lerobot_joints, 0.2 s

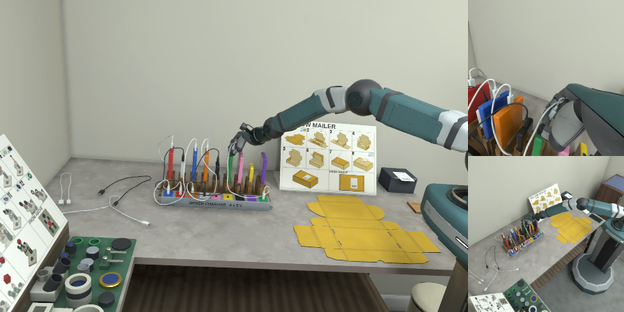R joints 53 74 52 1 44, 581 -640 173, 56 -5 -83, 5 -99 10, 0, tips 18 42 105, 19 55 108, 7 43 66. Torso joints 767. Base. Camera 695 742 707, -9 -93 -37, -99 6 10
{"j1.pos": 53.3, "j2.pos": 74.4, "j3.pos": 51.6, "j4.pos": 0.9, "j5.pos": 43.7, "grip.pos": 0, "thumb_x.pos": 18.3, "thumb_y.pos": 41.6, "thumb_z.pos": 104.8, "index_x.pos": 19.3, "index_y.pos": 54.9, "index_z.pos": 108.2, "middle_x.pos": 6.9, "middle_y.pos": 43.5, "middle_z.pos": 66.0, "t1.pos": 767.4, "forward.pos": 0.0, "left.pos": 0.0, "turn_left.pos": 0.0}

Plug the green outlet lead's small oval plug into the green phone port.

{"j1.pos": 53.6, "j2.pos": 74.3, "j3.pos": 52.0, "j4.pos": 0.6, "j5.pos": 43.6, "grip.pos": 0, "thumb_x.pos": 18.0, "thumb_y.pos": 42.1, "thumb_z.pos": 104.6, "index_x.pos": 19.4, "index_y.pos": 52.5, "index_z.pos": 106.8, "middle_x.pos": 6.7, "middle_y.pos": 43.9, "middle_z.pos": 67.3, "t1.pos": 767.2, "forward.pos": 0.0, "left.pos": 0.0, "turn_left.pos": 0.0}
